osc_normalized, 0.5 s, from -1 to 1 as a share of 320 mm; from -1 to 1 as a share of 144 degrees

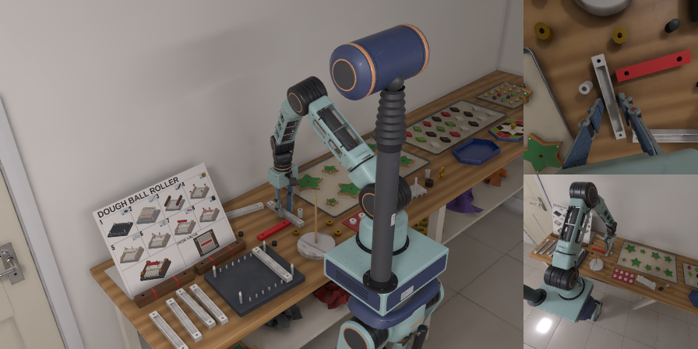R 545 -66 30, 1 0 -100, 0 100 0, 36. Base. Camera -760 989 1210, 69 -51 -52, -62 -78 -6

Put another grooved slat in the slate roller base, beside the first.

[0.000, 0.000, 0.000, 0.000, 0.000, 0.000, 0.86, 0.000, 0.000, 0.000]
